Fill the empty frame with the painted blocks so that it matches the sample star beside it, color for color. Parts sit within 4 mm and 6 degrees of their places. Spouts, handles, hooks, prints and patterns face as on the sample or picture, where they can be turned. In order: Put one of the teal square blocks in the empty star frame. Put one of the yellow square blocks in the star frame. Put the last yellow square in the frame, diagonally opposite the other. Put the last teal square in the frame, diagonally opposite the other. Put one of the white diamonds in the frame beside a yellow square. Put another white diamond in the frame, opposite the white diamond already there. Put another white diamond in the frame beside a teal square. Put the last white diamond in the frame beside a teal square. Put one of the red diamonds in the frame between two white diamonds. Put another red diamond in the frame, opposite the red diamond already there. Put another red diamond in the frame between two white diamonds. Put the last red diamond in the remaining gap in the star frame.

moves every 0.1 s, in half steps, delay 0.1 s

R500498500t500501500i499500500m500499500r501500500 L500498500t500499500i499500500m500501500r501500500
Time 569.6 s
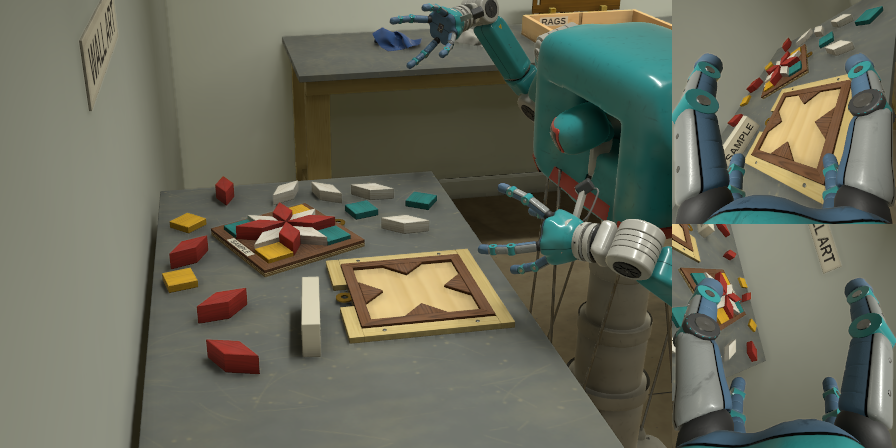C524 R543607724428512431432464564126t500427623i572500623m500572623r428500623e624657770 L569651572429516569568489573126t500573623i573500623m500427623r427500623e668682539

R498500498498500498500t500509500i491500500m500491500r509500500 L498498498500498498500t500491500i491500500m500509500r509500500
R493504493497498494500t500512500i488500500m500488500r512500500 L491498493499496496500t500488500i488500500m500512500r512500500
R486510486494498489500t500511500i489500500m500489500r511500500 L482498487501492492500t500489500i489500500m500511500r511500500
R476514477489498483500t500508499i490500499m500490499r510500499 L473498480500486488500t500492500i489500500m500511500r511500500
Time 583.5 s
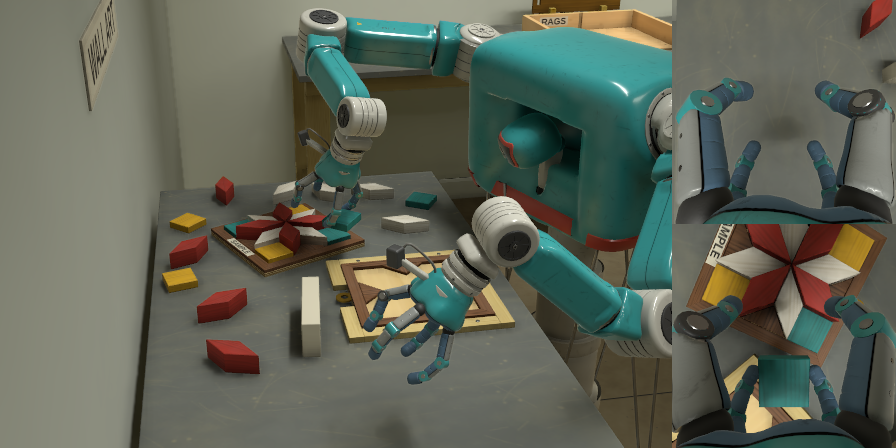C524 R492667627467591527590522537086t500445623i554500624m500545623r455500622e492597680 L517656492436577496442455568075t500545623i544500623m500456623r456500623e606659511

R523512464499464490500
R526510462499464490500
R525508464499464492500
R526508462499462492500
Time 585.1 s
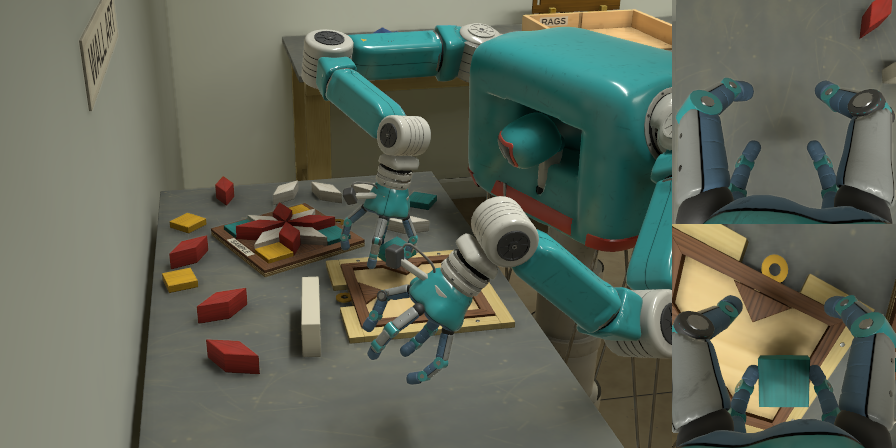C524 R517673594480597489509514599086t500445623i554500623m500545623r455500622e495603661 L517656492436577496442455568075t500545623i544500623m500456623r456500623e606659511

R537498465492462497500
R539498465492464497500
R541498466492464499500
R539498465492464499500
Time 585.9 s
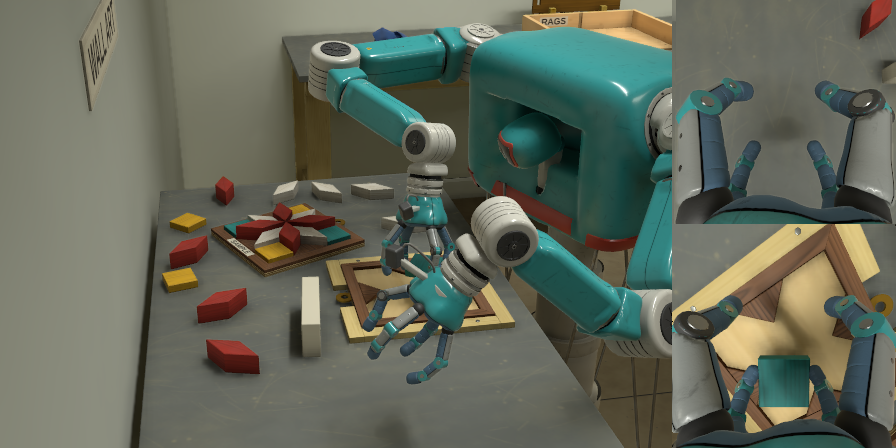C524 R534674578493595469456525586086t500445623i554500623m500545623r455500622e499607652 L517656492436577496442455568075t500545623i544500623m500456623r456500623e606659511

R543504470488464503500e512506477
R541506470488464503500
R541506470488466503500
R539506471486470503500
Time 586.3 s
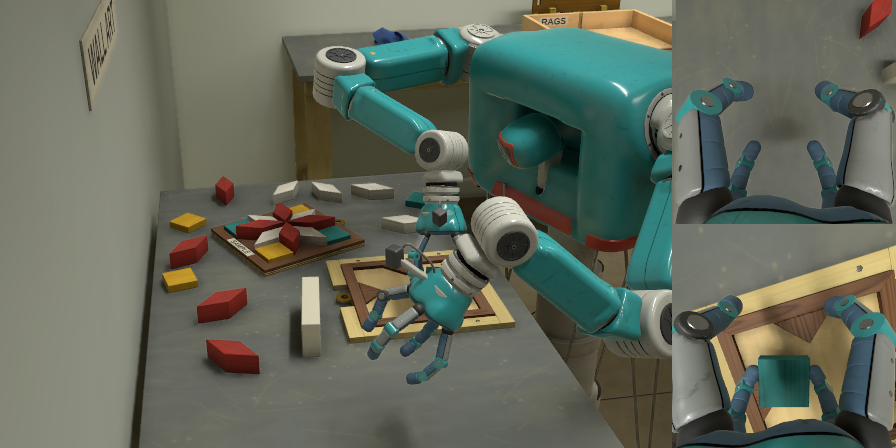C524 R543676570500592460434531569086t500445623i554500624m500545623r455500622e501609648 L517656492436577496442455568075t500545623i544500623m500456623r456500623e606660511

R534506477488474503500
R528504482490478503500
R521502486492484503500
R513500491496490502500
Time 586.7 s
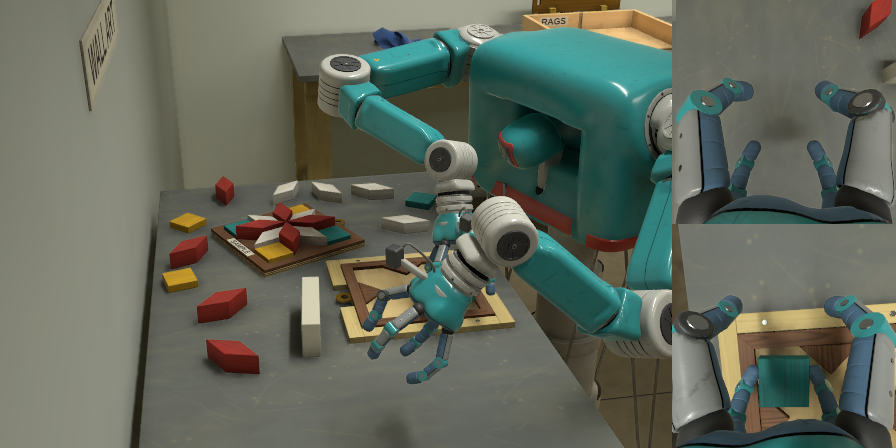C524 R550677565507588453422534553086t500445623i554500623m500545623r455500622e503612645 L517656492436577496442455568075t500545623i544500623m500456623r456500623e606660511

R508500497
hold
hold
hold
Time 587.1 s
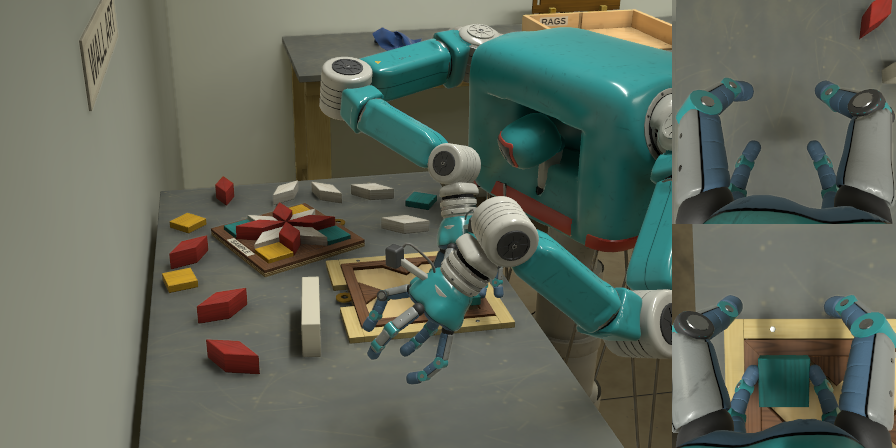C524 R552678564508587452420534550086t500445623i554500624m500545623r455500622e503612645 L517656492436577496442455568075t500545623i544500623m500456623r456500623e606660511

R500498502502500502500
R500500502506500503500
R502500502508500501500
R502500502508500501500
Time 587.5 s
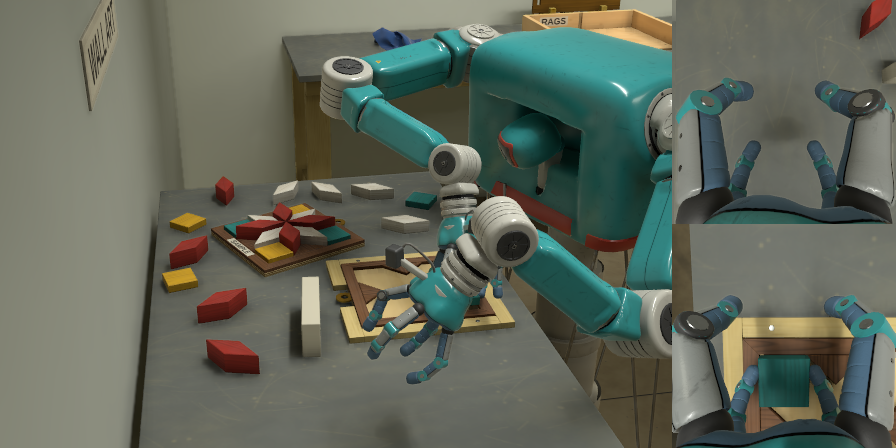C524 R551678565507589454420532551086t500445623i554500623m500545623r455500622e504611643 L517656492436577496442455568075t500545623i544500623m500456623r456500623e606660511

R502500502508500503500
hold
hold
hold
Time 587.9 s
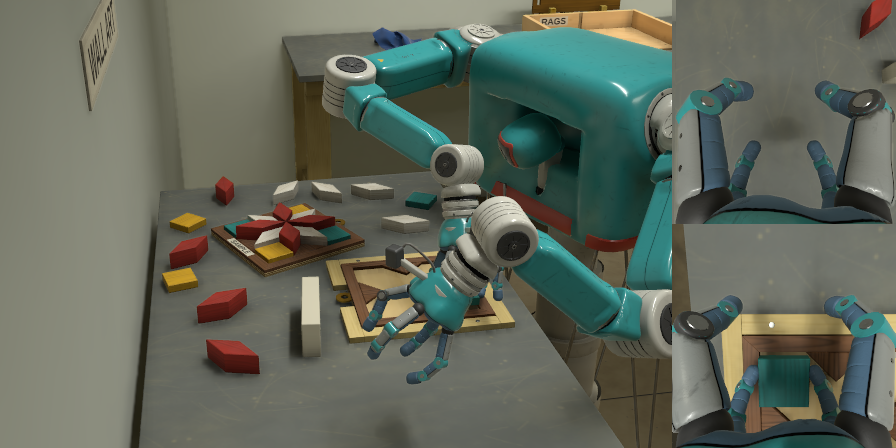C524 R551679565506591458420529552086t500445623i554500623m500545623r455500622e505610642 L517656492436577496442455568075t500545623i544500623m500456623r456500623e606660511

R502500502
hold
R502500502500500498500
hold
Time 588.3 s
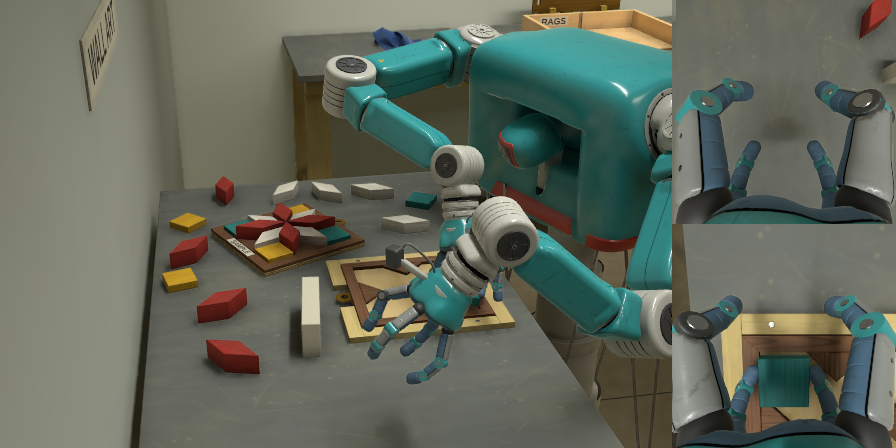C524 R551679565506591458420529552086t500445623i554500624m500545623r455500622e505611642 L517656492436577496442455568075t500545623i544500623m500456623r456500623e606660511

R502500500
R502504500
R502508500
R502508500
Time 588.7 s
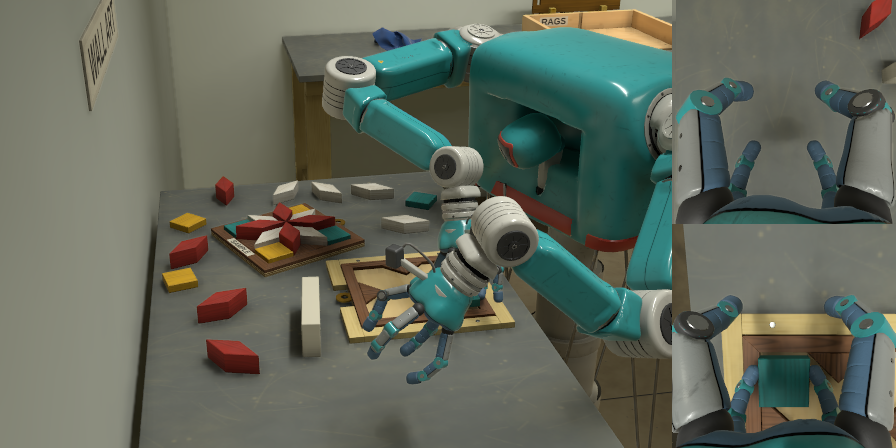C524 R552680565507591458420530552086t500445623i554500623m500545623r455500622e505612642 L517656492436577496442455568075t500545623i544500623m500456623r456500623e606660511

hold
R504500500
R504498498
hold
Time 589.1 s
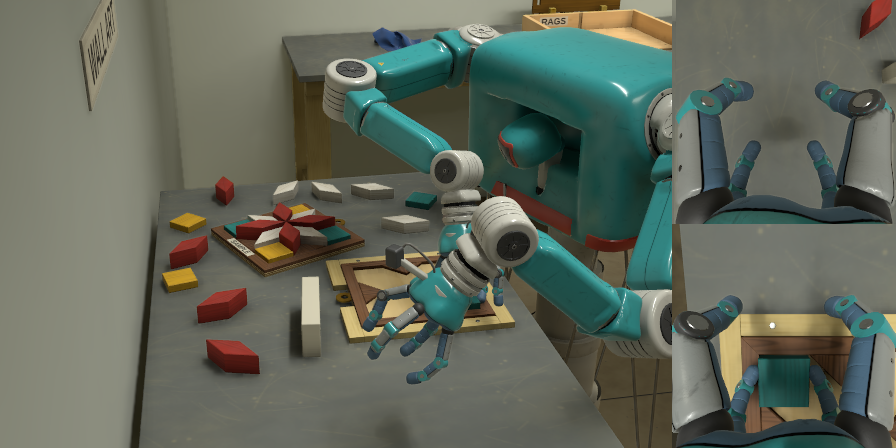C524 R552681565507591458420530552086t500445623i554500624m500545623r455500622e505612642 L517656492436577496442455568075t500545623i544500623m500456623r456500623e606660511

hold
hold
R502498500m500500501r500500501
R502498498m500499500r500500501
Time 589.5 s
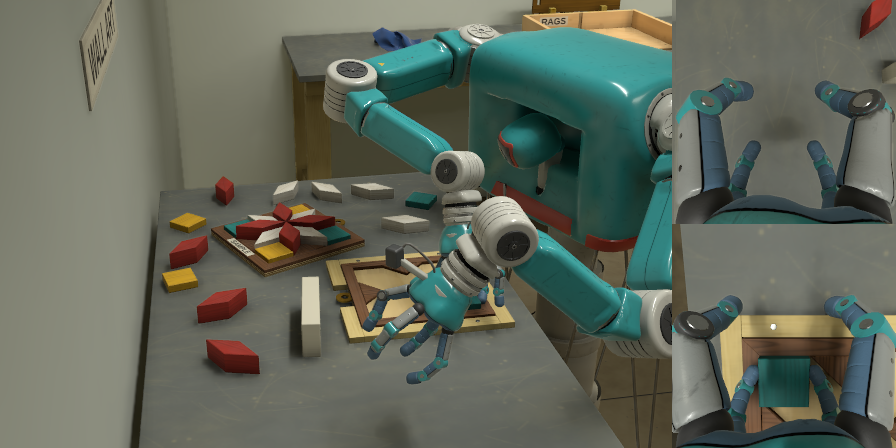C524 R552681565507591458420530552086t500445623i554500624m500545623r455500622e505612642 L517656492436577496442455568075t500545623i544500623m500456623r456500623e606660511

Rt500498500i502500500m500501500r499500500
Rt500497500i503500500m500502500r497500500
R502498500t500495500i505500500m500503500r496500500
Ri505500500m500509500r489500500
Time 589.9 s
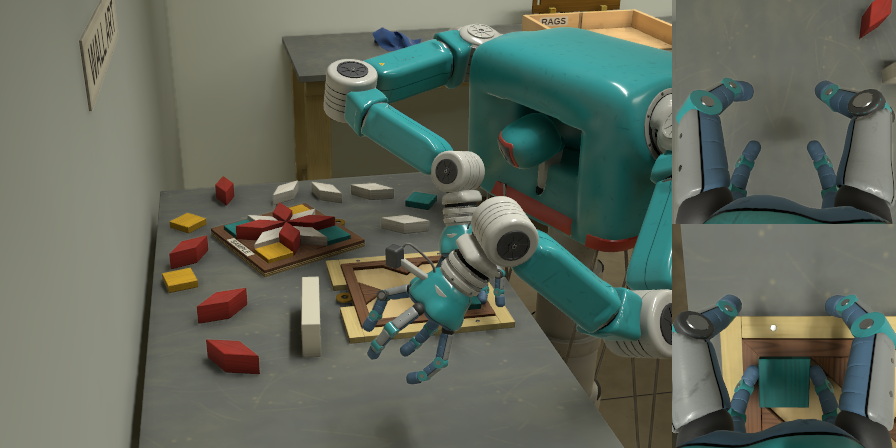C524 R552681564507591458420530552091t500443623i556500624m500548623r454500623e505612641 L517656492436577496442455568075t500545623i544500623m500456623r456500623e606660511

R502496502t500500499i502500500m500510500r486500500
R502494502t500502500i499500500m500507500r485500500
R502494502i498500500r486500499
Rr489500499
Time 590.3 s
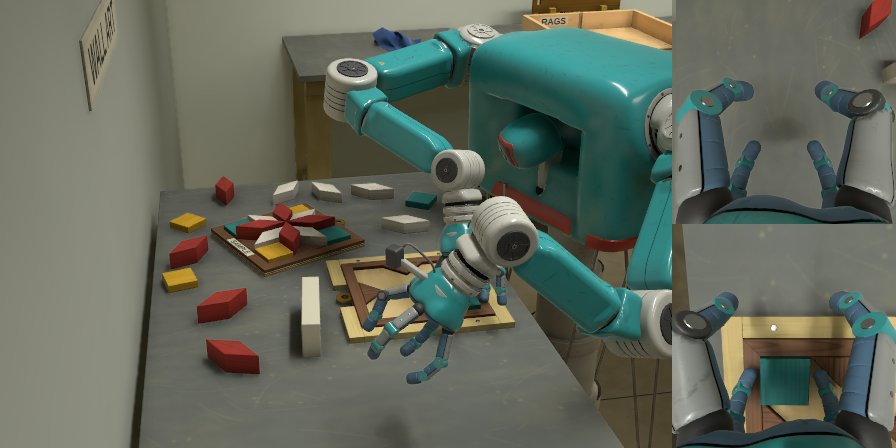C524 R552680564507591458420530552101t500442623i558500624m500556623r445500623e505612642 L517656492436577496442455568075t500545623i544500623m500456623r456500623e606660511

R500496500t500501500
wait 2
Rr499500500
R502496502t500495500i504500499m500505500r495500499
R502486502
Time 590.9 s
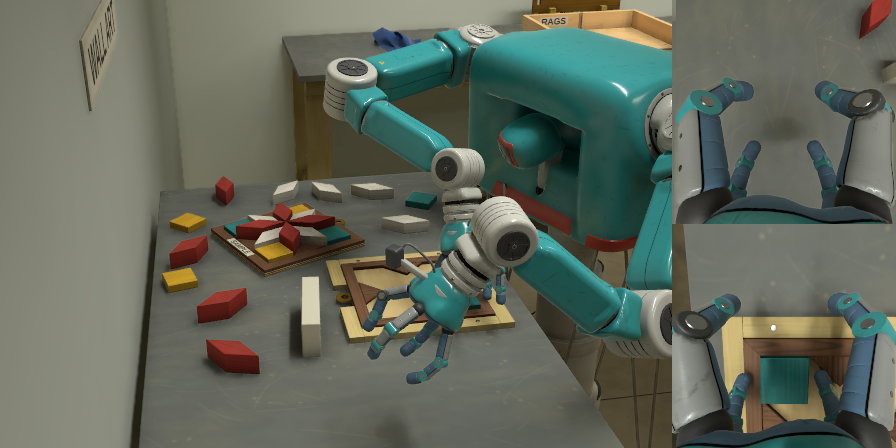C524 R552680564507591458420530552100t500443623i558500624m500557623r437500623e505611642 L517656492436577496442455568075t500545623i544500623m500456623r456500623e606660511

R498472502500502500500i504500500r497500500
R483464513500510500500i502500500r503500501
R466462525498520500500
R444468539498530502500r504500501
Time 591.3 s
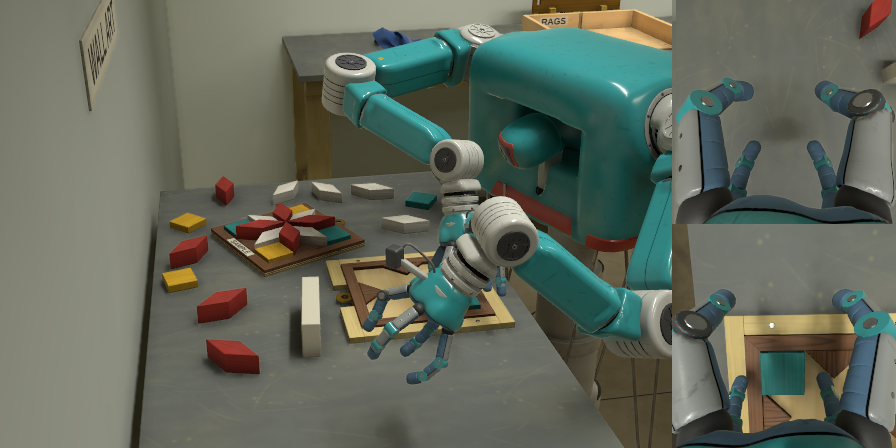C524 R549674566505591458423530556109t500438623i562500623m500561623r435500623e503608645 L517656492436577497442455568075t500545623i544500623m500456623r456500623e606660511

R429476550498536500500e466478561
R421484555498538500500
R421490555500538500500
R421492557500538500500
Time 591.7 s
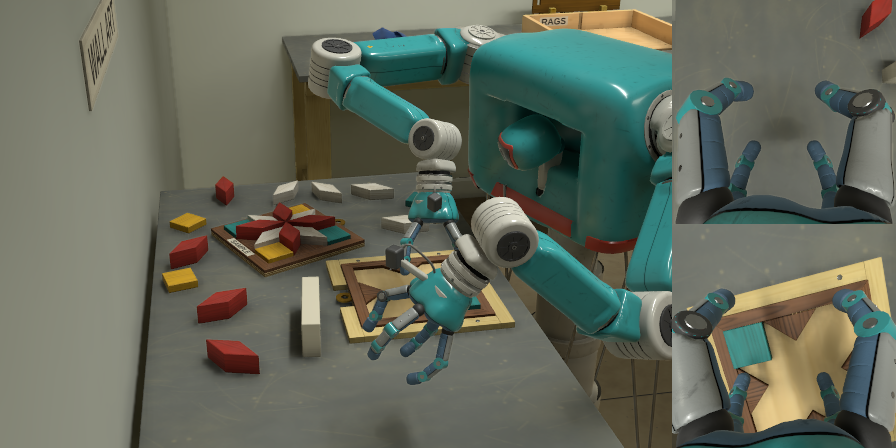C524 R533670577493590457440531574110t500438623i562500623m500561623r438500623e496604659 L517656492436577497442455568075t500545623i544500623m500456623r456500623e605660511

R421494557498536502500
R421496557498536502500
R421496557500538500500e488492563
R421496557500538500500e490488565
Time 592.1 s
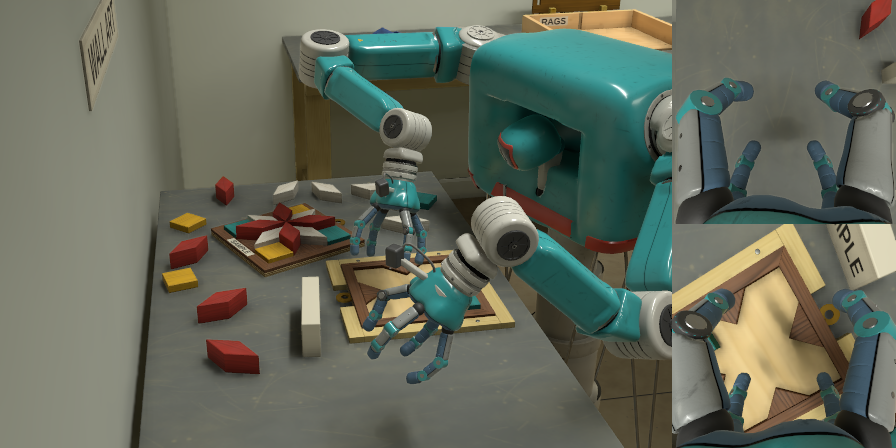C524 R518670588483590459460532586110t500438623i562500623m500561623r438500623e493604671 L517656492436577496442455568075t500545623i544500623m500456623r456500623e605660511

R420498559500538502500
R422500561500538502500
R422496559498538502500
R422496559498538502500
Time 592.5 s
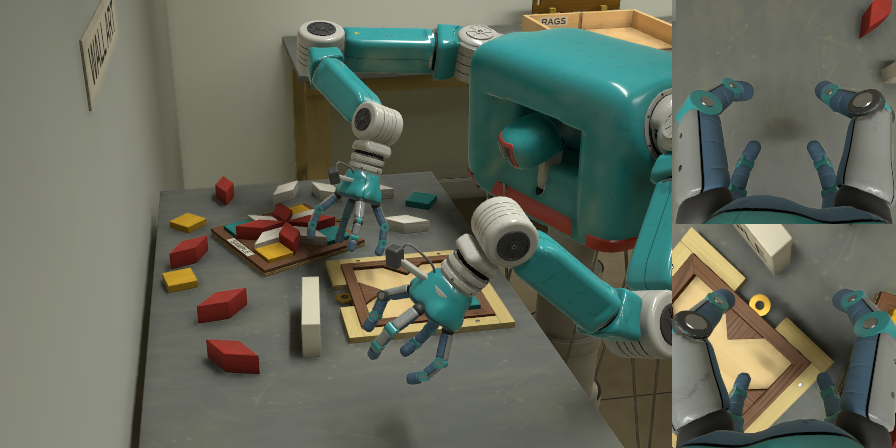C524 R497670602470589466489532594110t500438623i562500623m500561623r438500623e491603688 L517656492436577497442455568075t500545623i544500623m500456623r456500623e605660511

R422496559500536502500
R422496559500536500500e504494547
R422496559500538500500e506492541
R422496559500538502500e507492539
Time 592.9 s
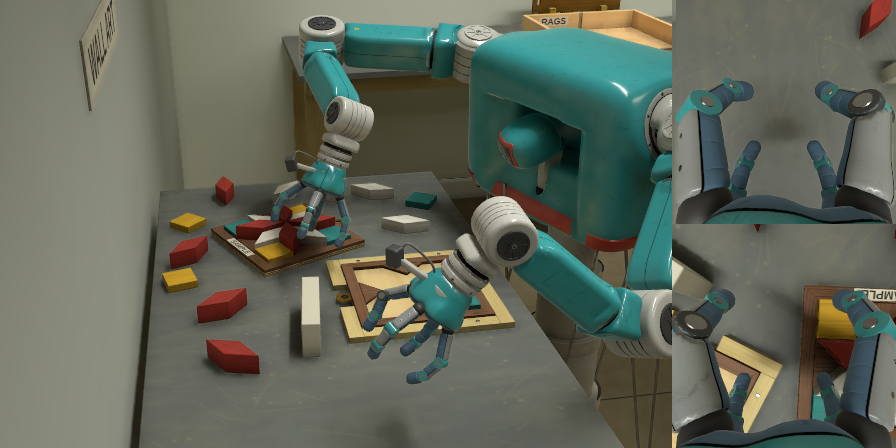C524 R480669615461589475516533593110t500438623i562500623m500561623r438500623e492601699 L517656492436577496442455568075t500545623i544500623m500456623r456500623e606659512

R424500559500538502500e507496535
R424496559500538502500 Le500498500
R424494561500538502500
R426496562500536502500
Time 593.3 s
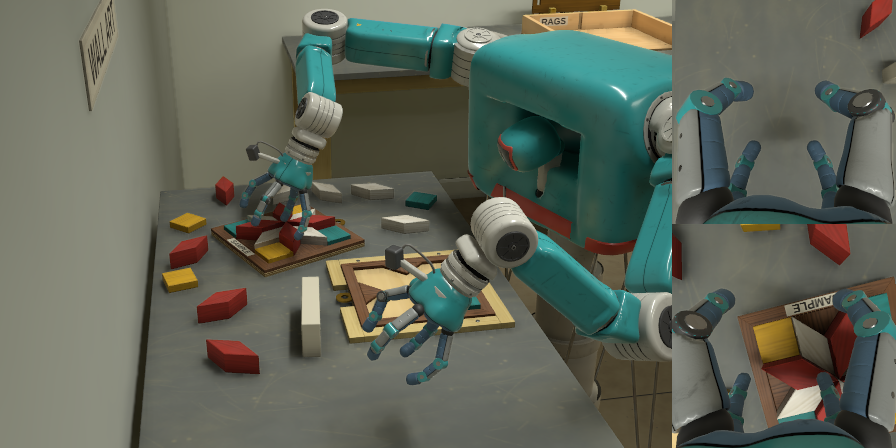C524 R463669629455589488541533585110t500438623i562500623m500561623r438500623e494600705 L517656492436577496442455568075t500545623i544500623m500456623r456500623e605659511

R426500560500536502500
R425498557500538502500
R426496560500538502500
R428498562500538502500
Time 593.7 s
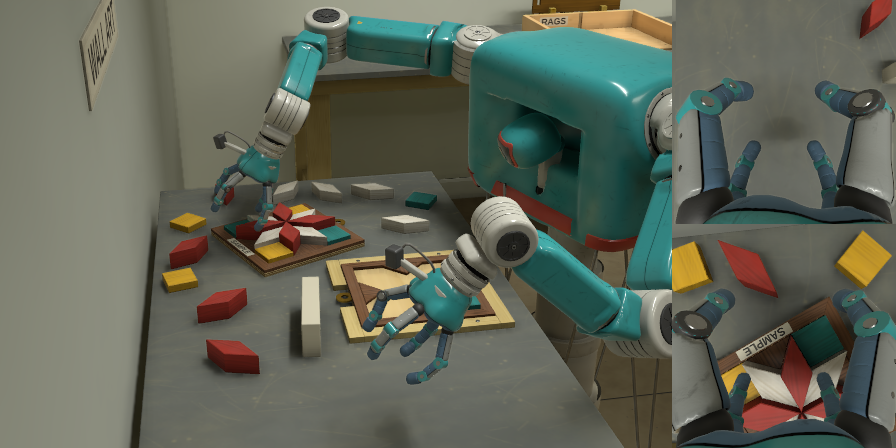C524 R446670642453588501563534570110t500438623i562500623m500561623r438500623e494601708 L517656492436577496442455568075t500545623i544500623m500456623r456500623e606659511

R428500562500538502500
R428502560500536502500
R429504558500536502500
R431508556500536502500
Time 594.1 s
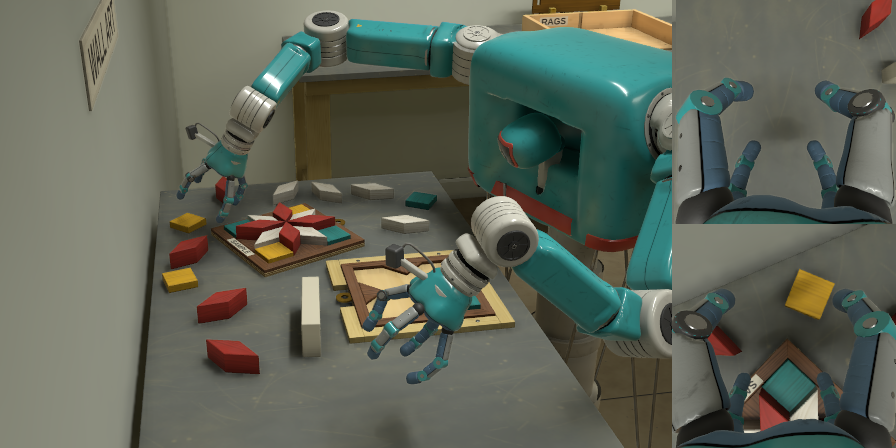C524 R432670654453588512578534553110t500438623i562500623m500561623r438500623e494603707 L517656492436577496442455568075t500545623i544500623m500456623r456500623e606659511

R437512553500534502500
R450516544502528502500
R463520533502522502500
R478520520500516500500
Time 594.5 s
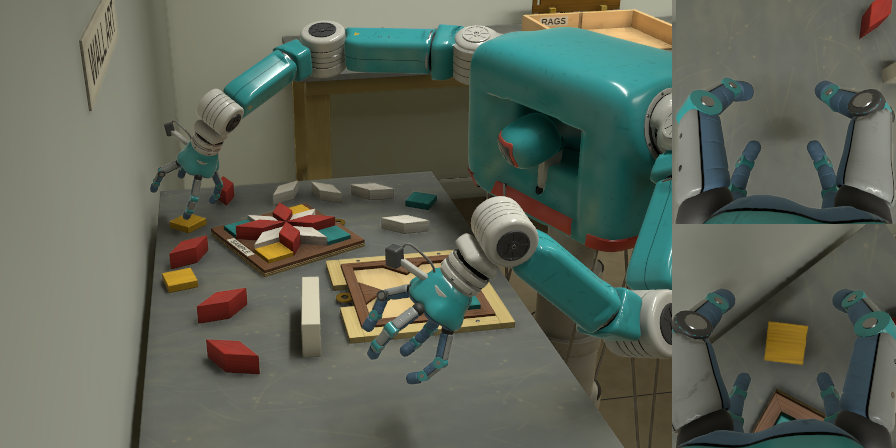C524 R418673666457587524588535532110t500438623i562500623m500561623r438500623e492608701 L517656492436577496442455568075t500545623i544500623m500456623r456500623e606659511

R489518511500512500500
hold
hold
R502496500
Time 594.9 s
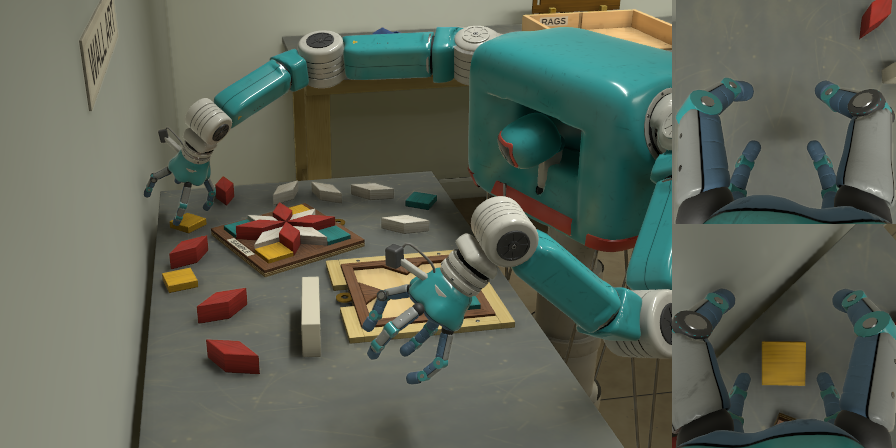C524 R415677669459587528591535524110t500438623i562500623m500561623r438500623e492611697 L517656492436577496442455568075t500545623i544500623m500456623r456500623e606659511

hold
Rt500504500i496500500m500496500r504500500
R500500500i495500500m500495500
R500502500502500502500t500504500i495500500m500495500r504500500
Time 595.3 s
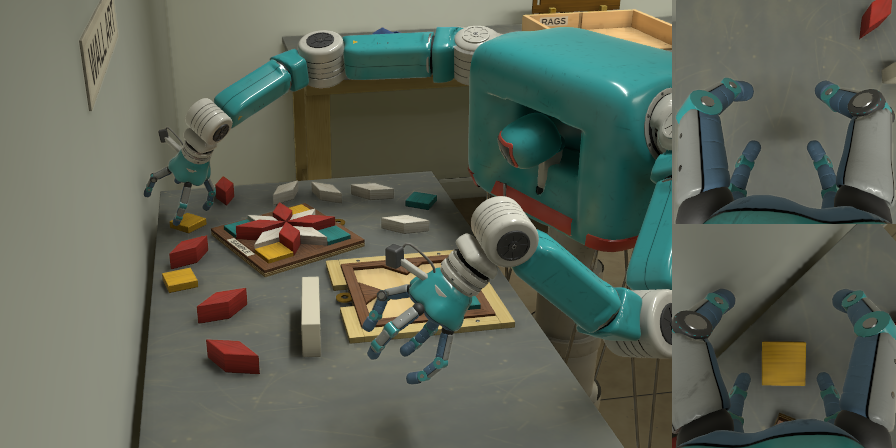C524 R415677669459587528591535524106t500440623i560500623m500559623r440500623e492611697 L517656492436577496442455568075t500545623i544500623m500456623r456500623e606659511

R500508500t500503500i496500500m500496500r505500500
R502514500
R502516502t500502500
R502516502i494500500m500494500r505500500
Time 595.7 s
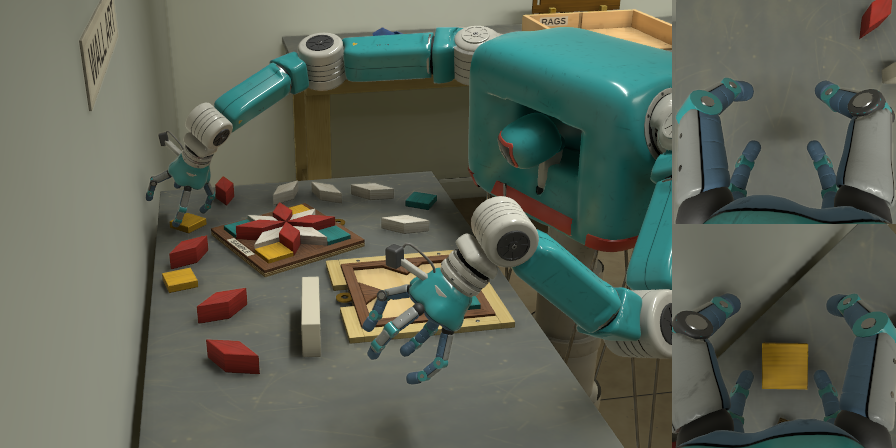C524 R415680669458586529590535524098t500444623i556500623m500555623r444500623e492613696 L517656492436577496442455568075t500545623i544500623m500456623r456500623e606659511

R502512502t500512500i480500499m500480499r519500499
R500506500t500503500i495500500m500495500r505500500
Rt500498500i506500500m500506500r495500500
R502498500m500511500r490500500
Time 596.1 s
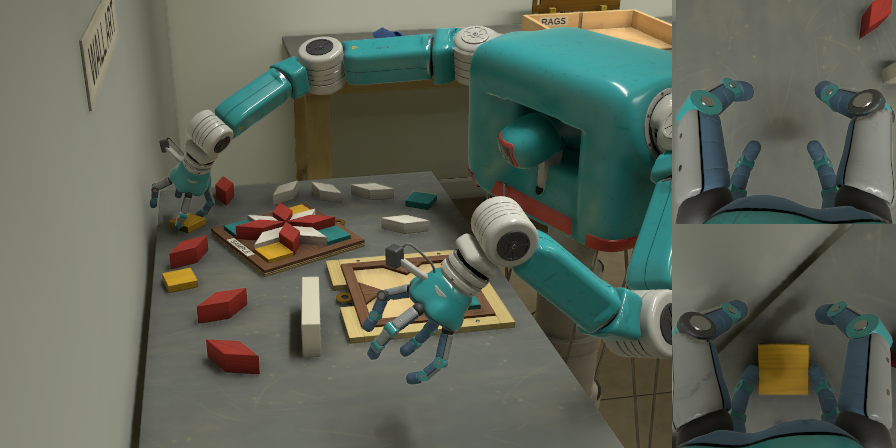C524 R415683669458586529590536524083t500450623i545500623m500546623r453500623e492614696 L517656492436577496442455568075t500545623i544500623m500456623r456500623e606659511

Rt500497500
Rm500503500r497500500
Rm500491500r510500500
Rm500490500
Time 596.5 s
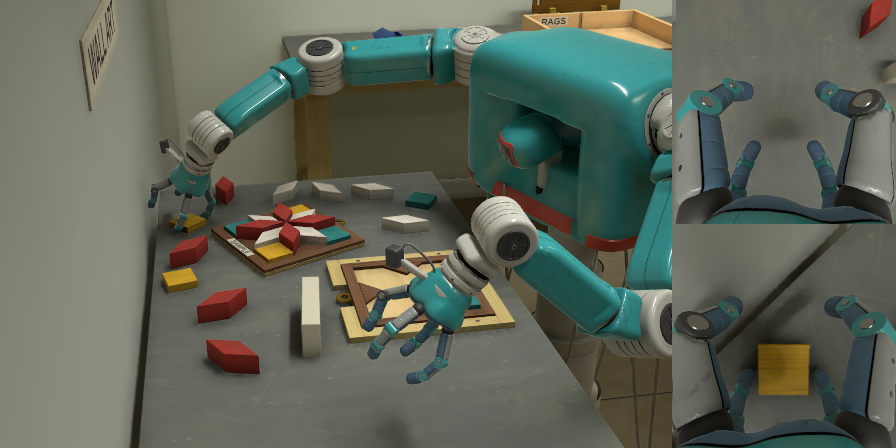C524 R415683669458586529590535524096t500445623i554500623m500555623r445500623e492614696 L517656492436577496442455568075t500545623i544500623m500456623r456500623e606659511

hold
R502496500500502500500
Rm500497500
R502496500500500500500m500496500r503500500
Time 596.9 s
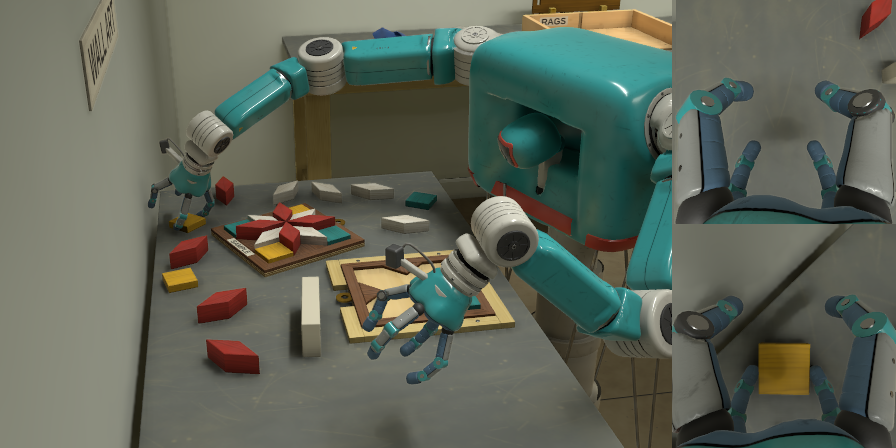C524 R415683669459586529591535523088t500445623i555500623m500546623r454500623e492614695 L517656492436577496442455568075t500545623i544500623m500456623r456500623e606659511

Rm500494500r504500499
Rm500494499r505500499
Rm500493499r506500499
Rr506500499
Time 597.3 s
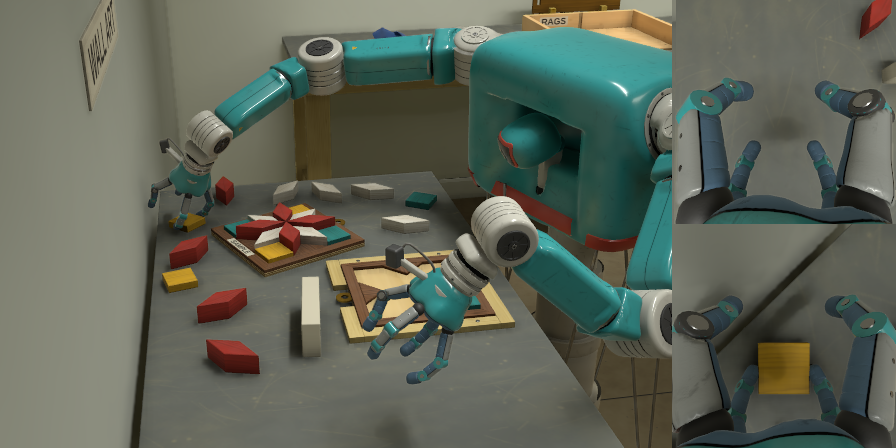C524 R415683669459586529591535524086t500445623i555500623m500544623r455500623e492614695 L517656492436577496442455568075t500545623i544500623m500456623r456500623e606659511

hold
hold
R500486500500496500500
R502474498500492500500
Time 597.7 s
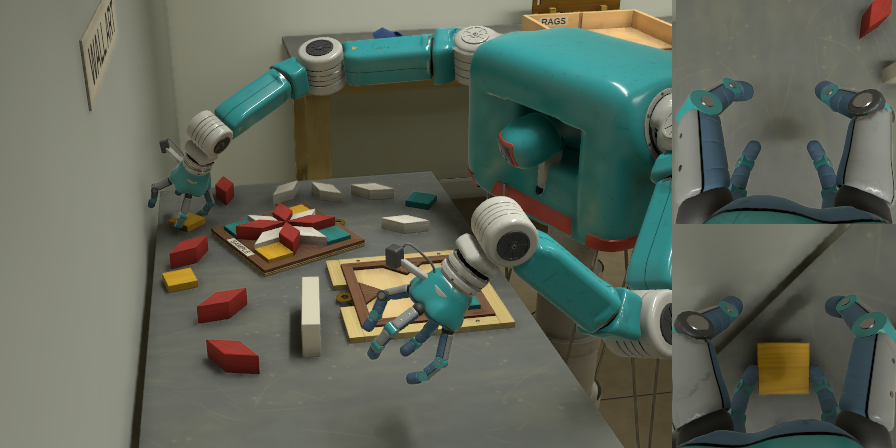C524 R415683669459586529590535524086t500445623i555500623m500544623r455500623e492614696 L517656492436577496442455568075t500545623i544500623m500456623r456500623e606659511

R507458495500486500500
R511448487500478500500
R525444472500472500500
R538448455500466500500
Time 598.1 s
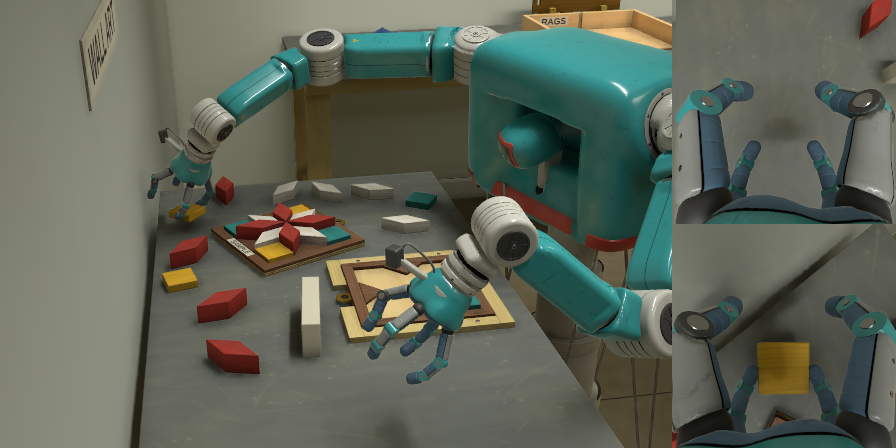C524 R416674666455586523587535536086t500445623i555500623m500544623r455500623e492608702 L517656492436577496442455568075t500545623i544500623m500456623r456500623e606659511

R549466444500464500500
R556484439500464500500e503480516
R560494437500464500500e503486508
R562496437500464500500e503486506
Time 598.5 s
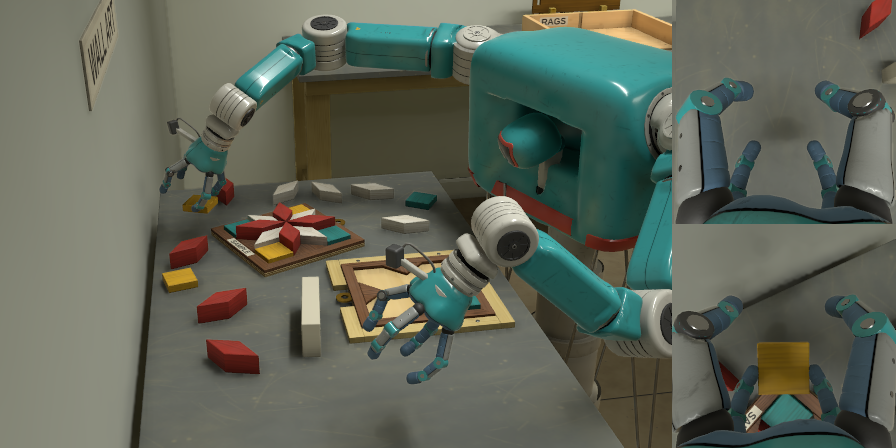C524 R427668653451586511574535557086t500445623i555500623m500544623r455500623e493603705 L517656492436577496442455568075t500545623i544500623m500456623r456500623e606659511

R566496440498462500500e501494506
R567496442498462500500e501498506
R569498446500464500500e502496504
R573498448500464500500e500498500
